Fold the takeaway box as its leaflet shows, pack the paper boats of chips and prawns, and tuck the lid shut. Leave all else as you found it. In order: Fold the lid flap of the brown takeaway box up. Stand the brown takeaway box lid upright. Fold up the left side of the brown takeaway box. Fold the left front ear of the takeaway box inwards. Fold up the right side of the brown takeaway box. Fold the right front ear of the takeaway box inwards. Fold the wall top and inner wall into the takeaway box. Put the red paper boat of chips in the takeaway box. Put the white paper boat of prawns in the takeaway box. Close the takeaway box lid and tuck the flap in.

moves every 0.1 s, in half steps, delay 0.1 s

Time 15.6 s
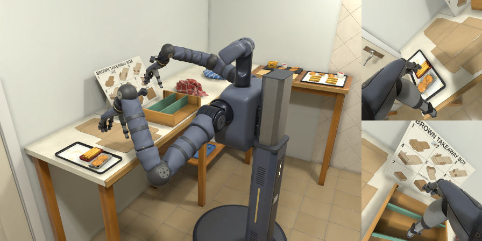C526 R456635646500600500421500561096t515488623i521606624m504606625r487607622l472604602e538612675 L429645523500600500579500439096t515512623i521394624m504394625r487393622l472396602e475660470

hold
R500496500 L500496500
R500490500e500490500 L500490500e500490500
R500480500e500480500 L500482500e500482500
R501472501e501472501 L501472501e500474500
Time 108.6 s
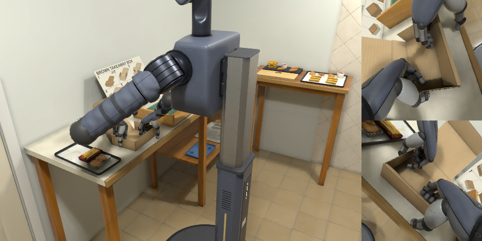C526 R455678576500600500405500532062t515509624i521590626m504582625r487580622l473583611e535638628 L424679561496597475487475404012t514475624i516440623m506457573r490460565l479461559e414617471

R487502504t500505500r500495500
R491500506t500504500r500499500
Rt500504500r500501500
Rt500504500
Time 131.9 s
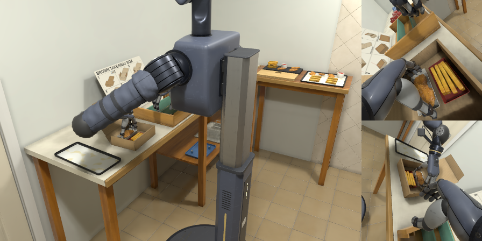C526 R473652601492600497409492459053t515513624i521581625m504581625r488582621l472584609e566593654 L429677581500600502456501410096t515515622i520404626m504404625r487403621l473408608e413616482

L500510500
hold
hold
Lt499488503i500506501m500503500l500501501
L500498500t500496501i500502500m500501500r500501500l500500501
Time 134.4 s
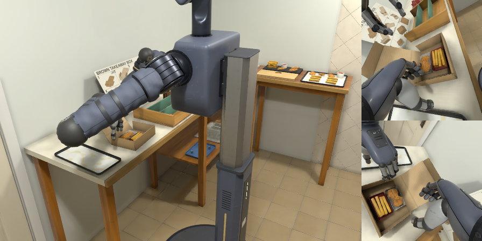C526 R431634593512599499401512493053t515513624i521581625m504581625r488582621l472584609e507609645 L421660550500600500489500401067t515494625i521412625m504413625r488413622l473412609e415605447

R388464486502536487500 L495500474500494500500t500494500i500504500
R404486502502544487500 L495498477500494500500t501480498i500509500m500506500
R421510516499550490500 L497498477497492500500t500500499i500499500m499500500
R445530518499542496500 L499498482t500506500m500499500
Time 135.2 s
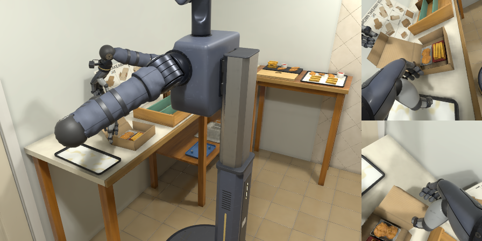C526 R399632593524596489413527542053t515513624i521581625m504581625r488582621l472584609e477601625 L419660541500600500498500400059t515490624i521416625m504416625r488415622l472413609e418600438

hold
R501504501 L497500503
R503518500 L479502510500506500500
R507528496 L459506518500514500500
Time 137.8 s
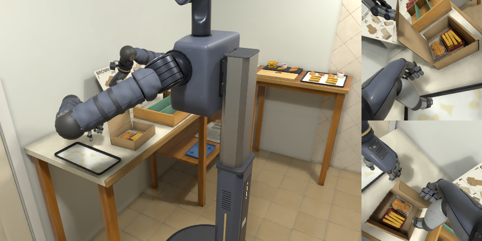C526 R426630580523597489413525542053t515513624i521581625m504581625r488582621l472584609e486600635 L395664554500600501469500405060t515491624i521416625m504416625r488415622l472413609e410604458

R554512475493500487500e504466518 L526520558499508501500
R550516477492500486500e504478513 L540520567500506500500
R548522478492500483500e503482509 L549520573500506500500
R541528482492500480500e503490506 L549520570
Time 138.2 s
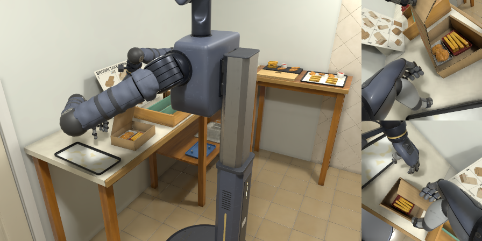C526 R438633574531594485415534541054t515513624i521582625m504581625r488582621l472584609e487594639 L399668567500600500463500407060t515491624i521416625m504416625r488415622l472413609e409608471

R520534492490500482500 L543518561501504501500
R500538500492500483500 L533514548501504501500
R491528503494500489500 L519508529
R491516503i500503500
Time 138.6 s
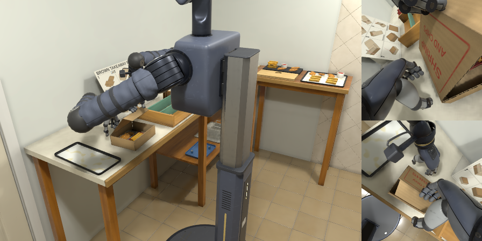C526 R444640571543588479421548538051t515513624i521579625m504580625r488582621l472584609e487594639 L409672580500600500460500408060t515491624i521416625m504416625r488415622l472413609e410611483

Rm500502500
Rm500503501
Ri500503501
Ri500503501
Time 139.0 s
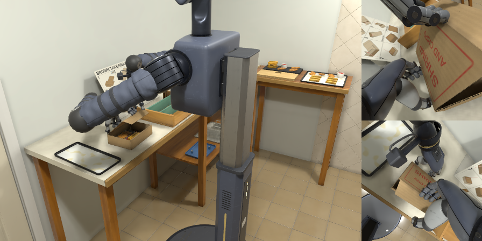C526 R443641571545587478422550538053t514513624i521580625m504581625r488582621l472584609e488595639 L409672581499600500460500408060t515491624i521416625m504416625r488415622l472413609e410612483

R499502501
hold
Ri500503500
L499502501
Ri500504500
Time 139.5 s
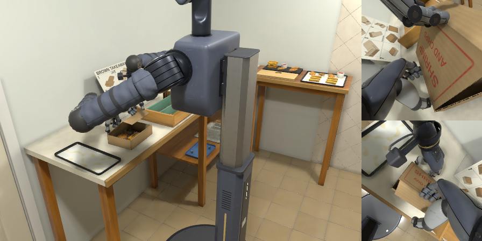C526 R443642571545587479422550538053t514513624i521580626m504582626r488582621l472584609e488595639 L409672581499600500460500408060t515491624i521416625m504416625r488415622l472413609e410612483

Ri500504499
hold
Rm501500499
R494506503501500501500
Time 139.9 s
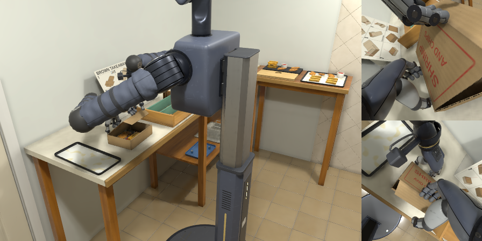C526 R443642571545587478422550538054t514513624i521581625m504582626r488582621l472584609e488595639 L409673581499600500460500408060t515491624i521416625m504416625r488415622l472413609e410612484

R484518507506500509500i501503500 L501500501500498500500
R479526510508502514500m499500500
R476528510508502517500i500499501
R480528508508502520500m499500501
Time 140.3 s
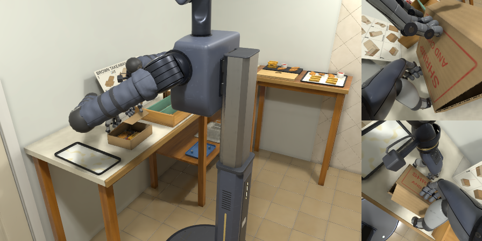C526 R440645573540590481419544540055t514513624i522584625m505582625r488582621l472584609e488596638 L409673582499600500460500408060t515491624i521416625m504416625r488415622l472413609e410612484

R487528507510502521500i499497500 L500498500
R494528503512502524500
R500526500514500526500
R500524500511500526500
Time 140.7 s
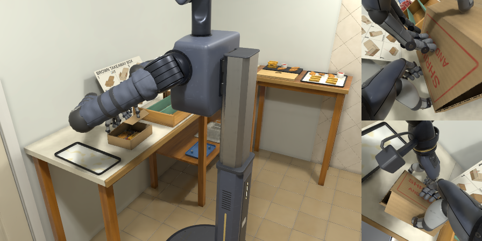C526 R436651575524596488414527544054t514512624i521581625m504582626r488582621l472584609e489599638 L409672582499600500461500408060t515491624i521416625m504416625r488415622l472413609e410612484

R497526500510500521500t501500501
R497526500510500518500e503510497
R500526500510500518500t501502501
R504526499511500520500
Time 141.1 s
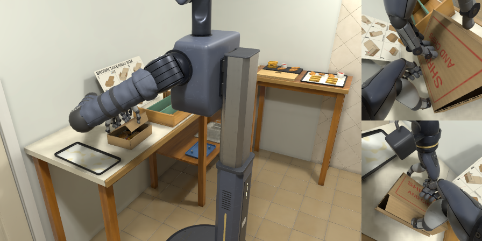C526 R435657575508600497411509545057t515510625i521581625m504582626r488582621l472584609e490602638 L409672582499600500461500408060t515491624i521416625m504416625r488415622l472413609e410612484

R510528496511500523500t501504500
R513526493512500524500t501505499
R517528492512500524500
R514522492508500520500t500506499i500497500m500497499r500494500l500494500
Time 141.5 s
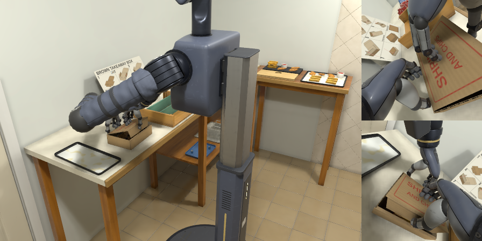C526 R436663574491599505411490545056t515510625i521581625m504582626r488582621l472584609e492607636 L409672582499600500461500408060t515491624i521416625m504416625r488415622l472413609e410612484

R507510496504500510500t500512499i500493499m501494499 Li501500500
Rt501513499i500492499m501493499
Rt501507500i500496500m500496500
Rt500506500i500495500m500494500r500495500l500495500
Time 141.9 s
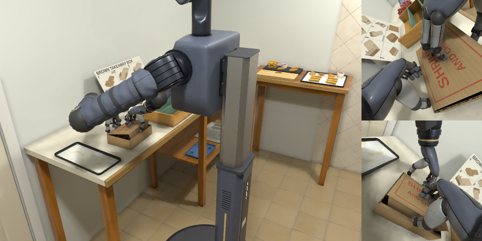C526 R438665574481598510413479544049t515516624i521578625m504581625r488576621l472578609e493611635 L409672582499600500461500408060t515491624i521416625m504416625r488415622l472413609e410611484

Rt500503500i500496500
R504502499496500490500t500503500i500497500m500496500r500498500l500498500e494492503
R510500496488500476500t500499500i500502500m500500499r500505500l500505501
R510498496483500466500t500494500i500508500m500505500r500512500l501509501
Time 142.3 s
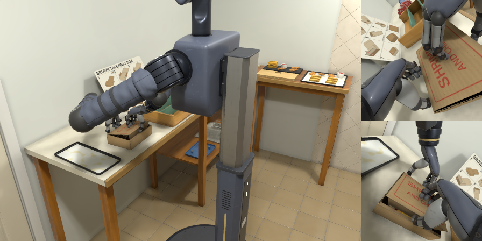C526 R438665574484598509412482544047t515515625i521576625m504579625r488572621l472574609e492610635 L409672582499600500461500408060t515491624i521416625m504416625r488415622l472413609e410612484

R504502499482500464500t500492500i500510500m500508500r500513500l501510500
R500504500483500469500i500508500
R499504501489500477500m500505500l500505499
R500502500493500487500i500501500e496490501
